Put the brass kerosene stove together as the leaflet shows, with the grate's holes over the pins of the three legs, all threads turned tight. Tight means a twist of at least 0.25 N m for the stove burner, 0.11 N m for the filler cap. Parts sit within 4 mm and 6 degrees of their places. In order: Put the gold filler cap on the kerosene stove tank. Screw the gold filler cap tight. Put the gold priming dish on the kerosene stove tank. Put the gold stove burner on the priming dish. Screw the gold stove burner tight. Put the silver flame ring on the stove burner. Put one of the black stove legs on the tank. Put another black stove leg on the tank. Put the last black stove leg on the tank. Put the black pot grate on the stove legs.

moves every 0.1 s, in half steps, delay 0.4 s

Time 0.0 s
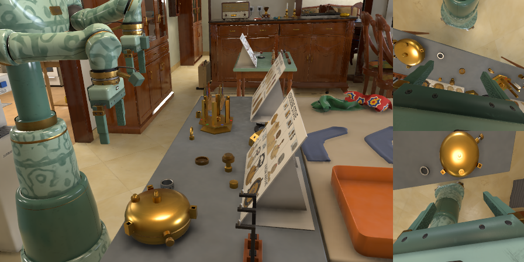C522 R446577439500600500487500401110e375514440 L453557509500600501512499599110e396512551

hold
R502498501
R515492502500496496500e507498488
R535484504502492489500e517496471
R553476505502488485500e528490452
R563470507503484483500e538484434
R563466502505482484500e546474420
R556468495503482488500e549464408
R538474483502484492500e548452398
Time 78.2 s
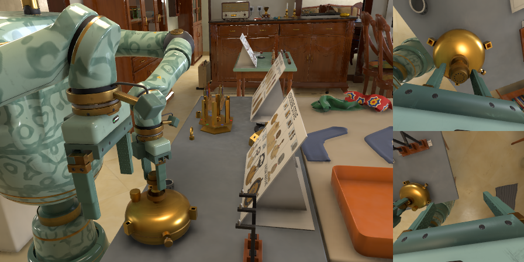C522 R466566354500600500480500402110e404530324 L472608430500600500568500427057e488532497

L500498500498392499500
L499498502500394500500
L499498502500392500500
L500500500500394500500
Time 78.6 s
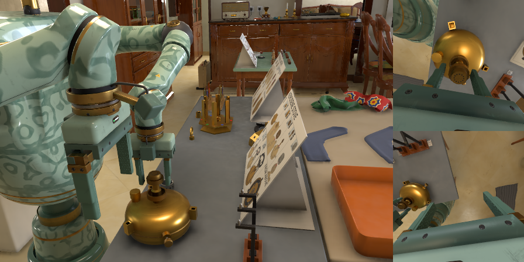C522 R466566354500600500480500402110e404530324 L472608430499600500600501499057e488525495

L500500500499392502500
L500498500499392502500
L499498502500398500460
L499498502500434500460
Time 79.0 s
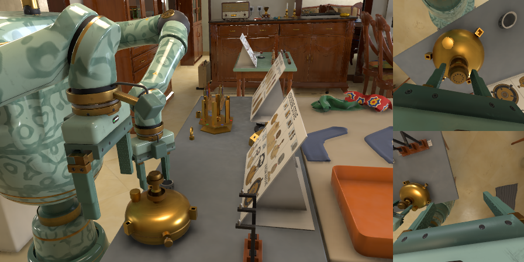C522 R466566354500600500480500402110e404530324 L472608430500600500570500571057e486518492

L497500501500474500460
L499500502500496500490
L499504502498502499490
L499508502500502500490
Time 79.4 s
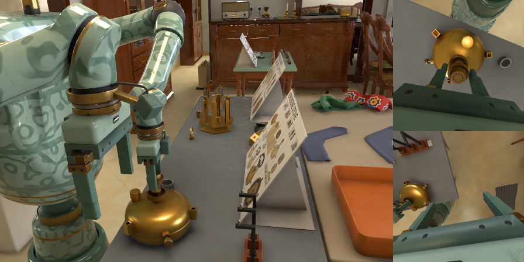C522 R466566354500600500480500402110e404530324 L472608430500600500502500600043e483511488

L499510502
L499512502
L499510502500506500500
L499510502500540500500
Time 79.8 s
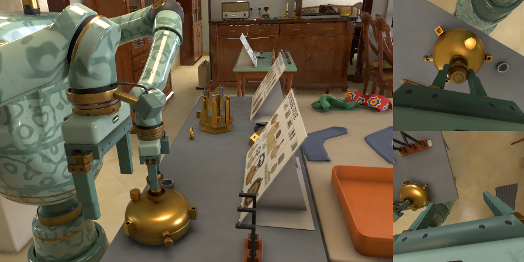C522 R466566354500600500480500402110e404530324 L472608430500600500497500600043e482510487

L497510501500582500500
L497510501500602500500
L497510501502608501500
L497508501502608501500
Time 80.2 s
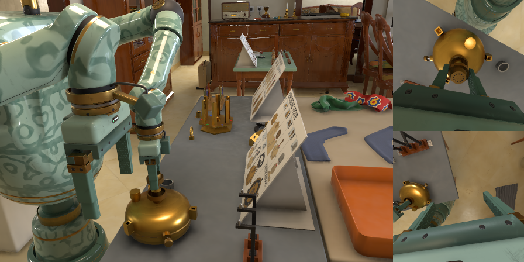C522 R466566354500600500480500402110e404530324 L472608430500600500502500600043e482510487

L497508501502608501500
L497508501502608501500
L497510501500608500500
L497510501500608500500
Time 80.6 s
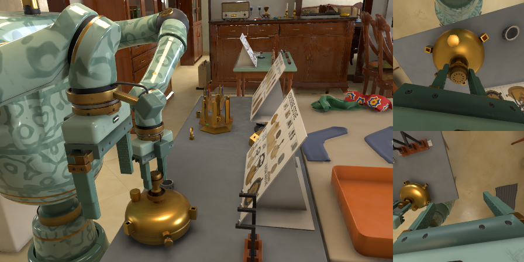C522 R466566354500600500480500402110e404530324 L472608430500600500569500573043e485517491

L497508501502608501500
L497508501502608501500
L497510501500608500500
L497510501500608500500
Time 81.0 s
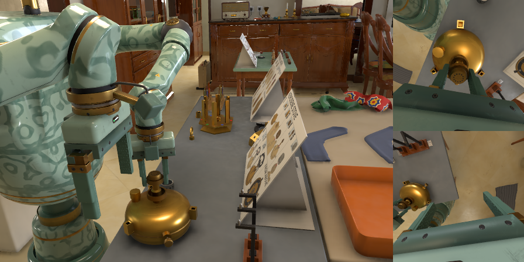C522 R466566354500600500480500402110e404530324 L472608430500600500600500502043e487524494

L497510501500608500500
L497510501500608500500
L497508501500608500500
L497510501500608500500
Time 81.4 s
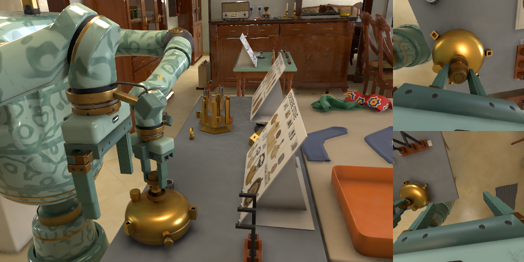C522 R466566354500600500480500402110e404530324 L472609430500600500572500430043e488531496

L497510501501604498500
L497508501501580498500
L497510501502552501500
L497510501502536501500
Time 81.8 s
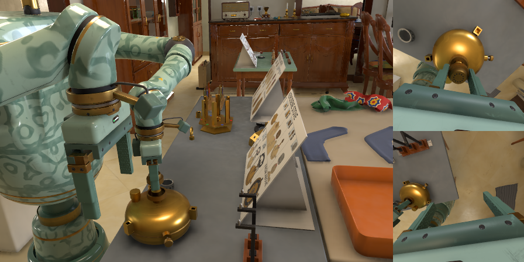C522 R466566354500600500480500402110e404530324 L472609430500600500501500400043e489537498

L497510501502534501500
L497510501500534500500
L497510501500534500500
L497510501502534501500
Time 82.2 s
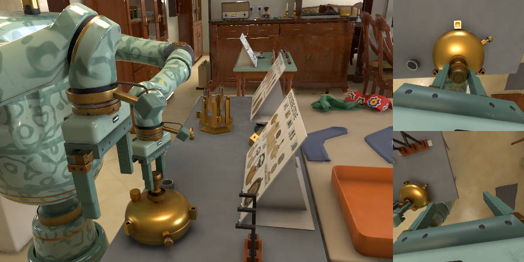C522 R466566354500600500480500402110e404530324 L472609430500600500451500413043e488541499

L497510501502534501500
L497510501500534500500
L497510501500532500500
L497510501500532500500
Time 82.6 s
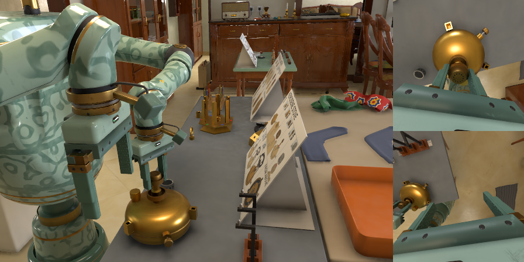C522 R466566354500600500480500402110e404530324 L472609430500600500432500427043e488542499

L497510501500534500500
L497510501500534500500
L497510501501534498500
L497510501501536498500
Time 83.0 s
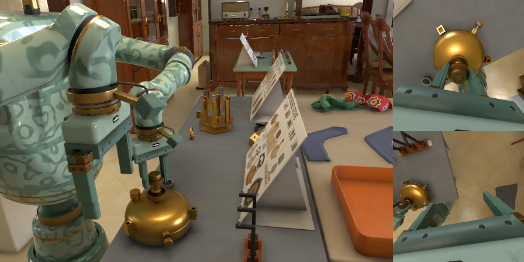C522 R466566354500600500480500402110e404530324 L472609430500600500417500445043e488544500

L497510501500534500500
L497510501502528501500
L497510501502520501500
L500500500500492500500
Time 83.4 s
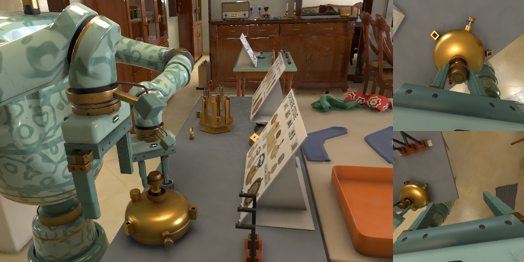C522 R466566354500600500480500402110e404530324 L472609430501600500406501465043e488546500

L500498500498488499500
hold
hold
hold
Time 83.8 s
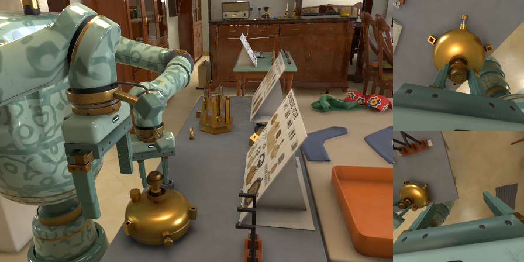C522 R466566354500600500480500402110e404530324 L472609430500600500402500478043e487547500

L500502500
L500506500
L500510500500500500500
L500512500500504500500
L500512500500506500500
L500512500500510500500
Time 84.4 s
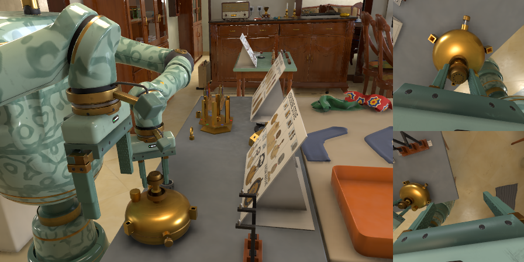C522 R466566354500600500480500402110e404530324 L472609430500600500403500474043e488546500

L500510500501510498500
L499510502501508498500
L500500500500500500500
hold
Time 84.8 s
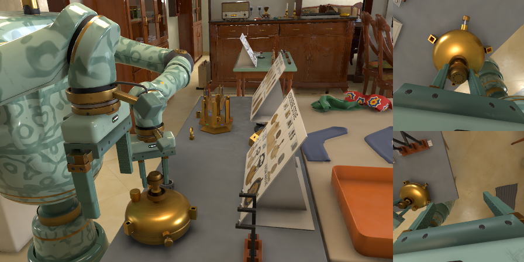C522 R466566354500600500480500402110e404530324 L472609430500600499403500475043e487547500

hold
hold
hold
L500500500499498502518
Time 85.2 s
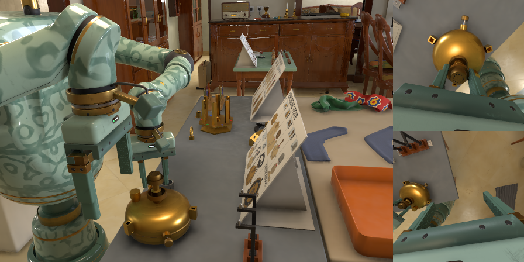C522 R466566354500600500480500402110e404530324 L472609430501600500403500477043e488547500

hold
hold
L500500500500500500500
L500494500
L497472501
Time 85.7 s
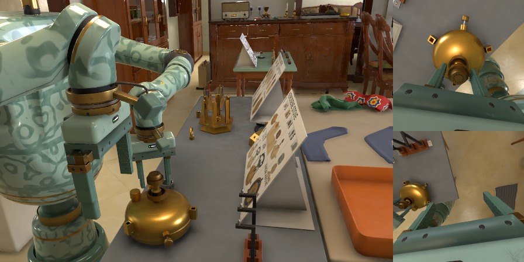C522 R466566354500600500480500402110e404530324 L472609430500600499403500477061e488547500

L499448506500500500511
L500434523502496501500
L501440547502490501500
L501482577502484501500
L503528599502478501500
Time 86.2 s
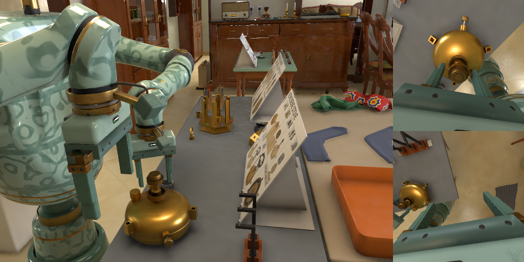C522 R466566354500600500480500402110e404530324 L472607430500600499403500476061e488545500

L502560603499476502500
L504574597500478500500
L502578592502478501500
L501578591502478501500
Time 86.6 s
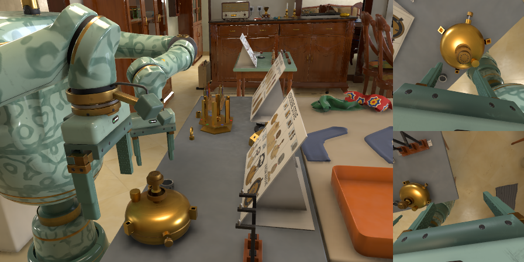C522 R466566354500600500480500402110e404530324 L472597440500600500405500470072e491537509

L501576586500480500500
L500570579500482500500
L500554563502486501500
L501536542500490500500
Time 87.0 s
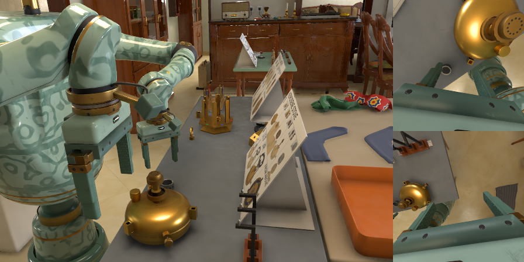C522 R466566354500600500480500402110e404530324 L473611460500600499411499454072e490546530

L500518521
L499506506
hold
hold
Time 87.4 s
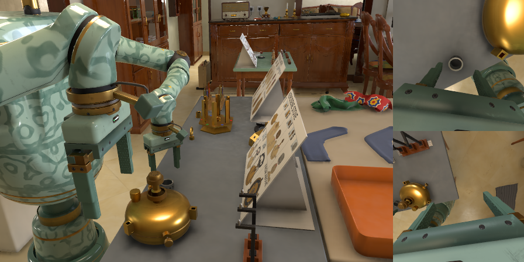C522 R466566354500600500480500402110e404530324 L473626477499600499418499443072e483554547

L498514496
L497530494
L499536495503500499500
L499536497
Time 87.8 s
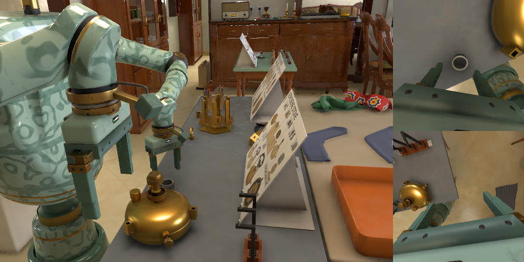C522 R466566354500600500480500402110e404530324 L473628480500600499419499441072e482555550

L501530498
L497526501
L499518502
L500512500
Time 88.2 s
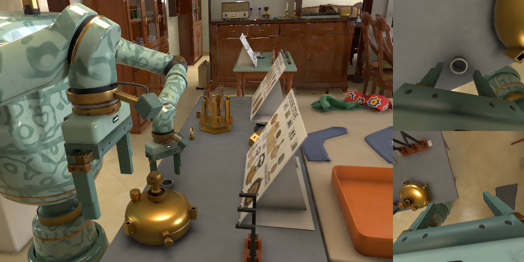C522 R466566354500600500480500402110e404530324 L473634479499600500419500441072e481559547

L500508500
hold
hold
L500500500500500500460
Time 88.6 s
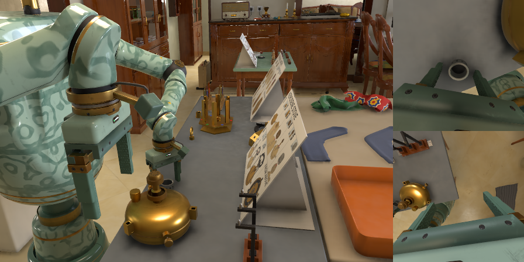C522 R466566354500600500480500402110e404530324 L473639479500600501419500441072e480562547

L500500500500500500460
L498500499500500500460
L498500499500500500490
L500500500500500500490
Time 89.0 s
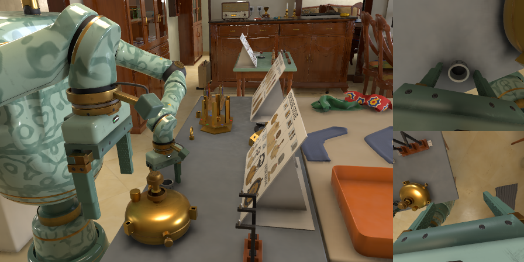C522 R466566354500600500480500402110e404530324 L473641479500600500419500441072e480563546

L500498500500500500490
hold
hold
L499500502
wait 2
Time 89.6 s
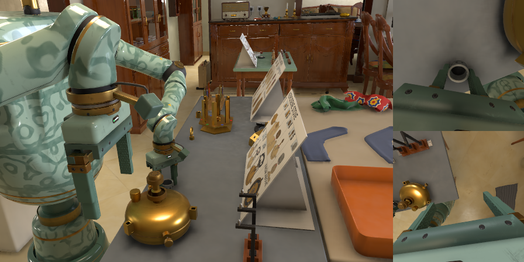C522 R466566354500600500480500402110e404530324 L473641479500600501419500441043e480563546

hold
L500476500
L499450497
L498430480
L494422462
L492418442500500500500
L490416429
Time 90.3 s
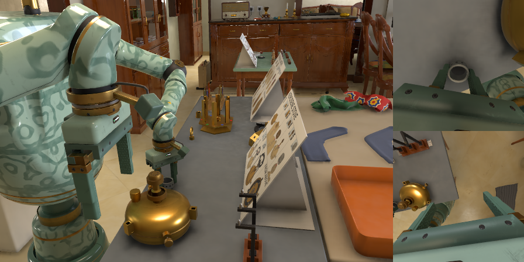C522 R466566354500600500480500402110e404530324 L473637479500600500419500441043e480562547

L490418425e529454422
L491418423
L489418424500500500500
L489422424
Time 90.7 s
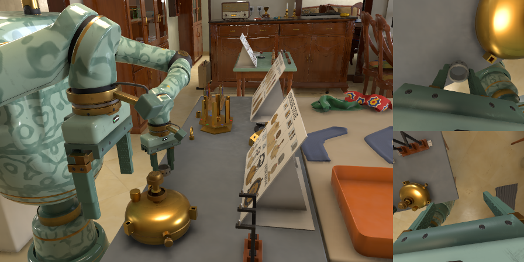C522 R466566354500600500480500402110e404530324 L472621469500600500419500441043e486553540

L488436421
L488452421
L491474432
L494490450
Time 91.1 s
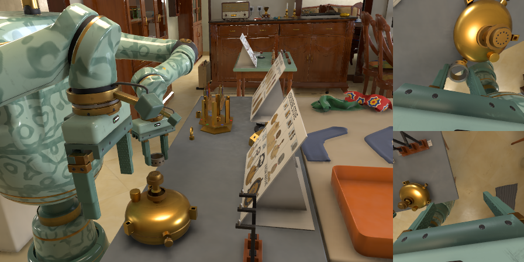C522 R466566354500600500480500402110e404530324 L470603453500600500419500441043e491542523

L497498473
hold
hold
hold
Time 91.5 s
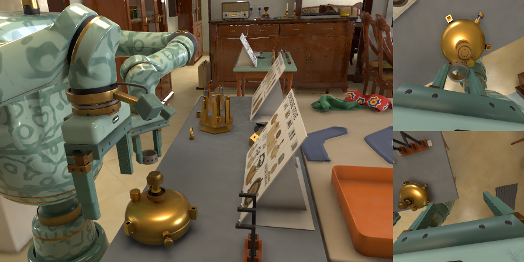C522 R466566354500600500480500402110e404530324 L468595437500600501419500441043e491533506

L513506486
L524514475
L520520477
L510522487
